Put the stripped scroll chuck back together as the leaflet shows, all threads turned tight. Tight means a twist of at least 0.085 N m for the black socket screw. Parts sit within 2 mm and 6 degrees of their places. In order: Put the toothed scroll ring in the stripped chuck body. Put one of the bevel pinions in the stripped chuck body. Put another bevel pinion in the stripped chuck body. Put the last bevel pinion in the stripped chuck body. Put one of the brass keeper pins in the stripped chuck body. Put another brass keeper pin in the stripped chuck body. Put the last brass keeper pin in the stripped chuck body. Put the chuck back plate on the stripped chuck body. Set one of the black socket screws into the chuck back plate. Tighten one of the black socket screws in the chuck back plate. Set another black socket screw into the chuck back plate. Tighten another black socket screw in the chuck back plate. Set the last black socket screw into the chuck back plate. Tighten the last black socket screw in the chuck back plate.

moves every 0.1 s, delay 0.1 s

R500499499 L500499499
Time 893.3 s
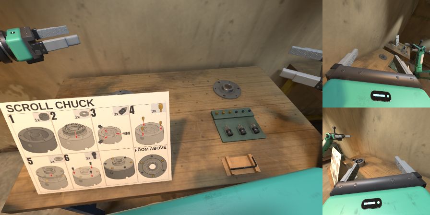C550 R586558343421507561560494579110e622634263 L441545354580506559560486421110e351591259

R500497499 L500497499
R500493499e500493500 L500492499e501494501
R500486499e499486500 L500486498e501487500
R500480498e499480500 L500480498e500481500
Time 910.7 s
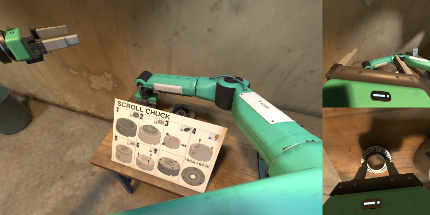C550 R482669388500600500597500477055e560590342 L441545354580506559560486421110e351591258

R501499499500500500490
R501499499500500500490
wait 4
R501497499
R501495499
R501488499
R502477499
R507467497
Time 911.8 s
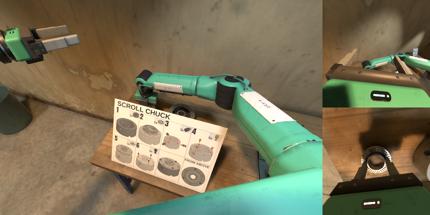C550 R482668388500600500597500477056e561589342 L441545354580506559560486421110e351591258

R514458496
R523456493
R532457490
R540463487
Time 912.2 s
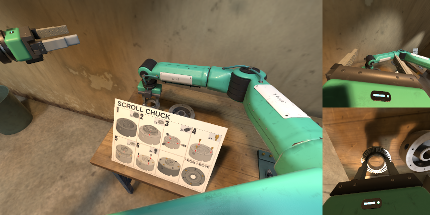C550 R487652387500600501597500477056e570582344 L441545354580506559560486421110e351591258

R545469486
R549480484
R552490484500500500500
R550501484
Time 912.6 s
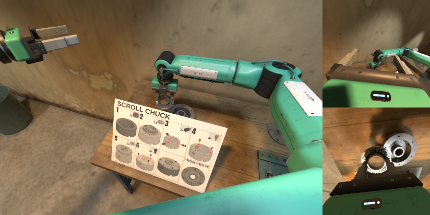C550 R507640380500600501597500477056e590576342 L441545354580506559560486421110e351591258

R545511485
R535516488
R524516492
R513512495
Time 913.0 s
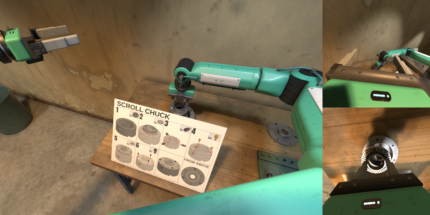C550 R524646375500600501597501477056e606577334 L441545354580507559560486421110e350591258

R506507497
R502502499
hold
hold
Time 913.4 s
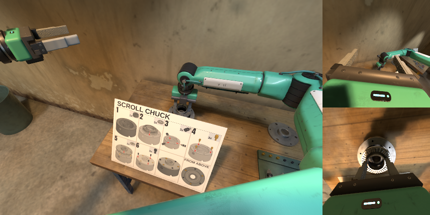C550 R527649375500600501597500477056e609579333 L441545354580507559560486421110e351591258

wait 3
R500499498
R501501498
R501503497
R501503498
R501503498
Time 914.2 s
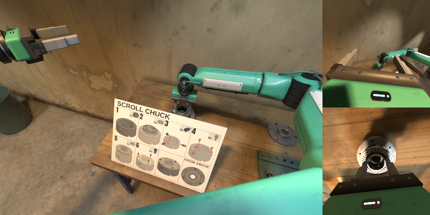C550 R527650374500600501597500477056e609579332 L441545354580507559560486421110e351591258

R500503499
R500503499
R500503499
R501503499
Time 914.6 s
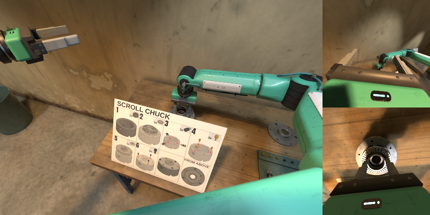C550 R527653374500600501597500477056e609580332 L441545354580507559560486421110e351591258

R501503499
R500503499
R500503499
R500503499
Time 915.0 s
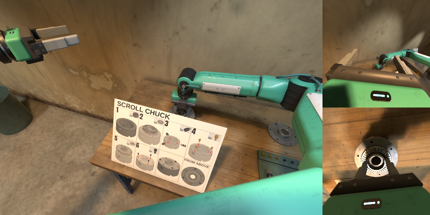C550 R527655374500600500597500477056e609581332 L441545354580507559560486421110e351591258

R500502499
R500502499
R501503498
R501504498
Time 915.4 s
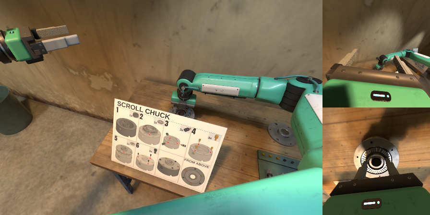C550 R527657374500600501597500477056e608582332 L441545354580507559560486421110e351591258

R500503499
R500503499
R500503499
R501503499
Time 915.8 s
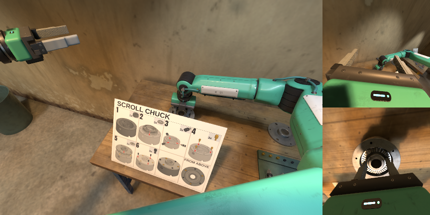C550 R527660374500600501597500477056e608584332 L441545354580507559560486421110e351591258

R501503499
R500503499
R500503499
R500503499
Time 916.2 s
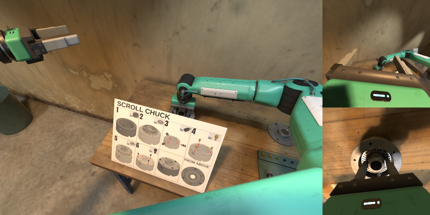C550 R527662374500600501597500477056e608585332 L441545354580507559560486421110e351591258

R501503499
R501503499
R500502499
R500502499
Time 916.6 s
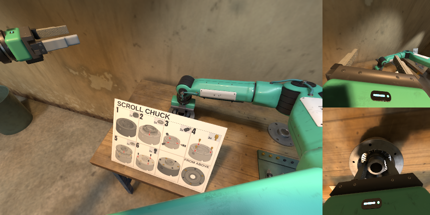C550 R527665374500600501597500477056e607586332 L441545354580507559560486421110e351591258

hold
R500498499
hold
hold
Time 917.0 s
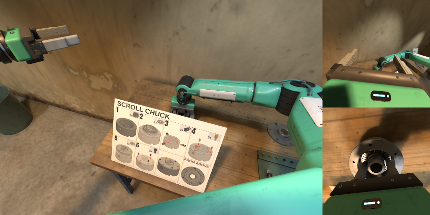C550 R527665374500600501597500477056e607586332 L441545354580506559560486421110e351591258

hold
hold
R501499499500500500510
R501499499500500500505
hold
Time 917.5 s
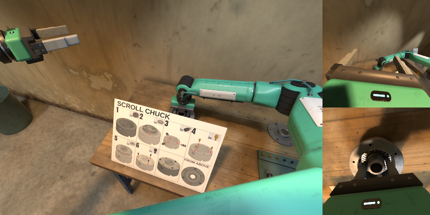C550 R527665374500600501597500477056e607586332 L441545354580507559560486421110e351591258

hold
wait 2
R500498499
R500496499
R500491499
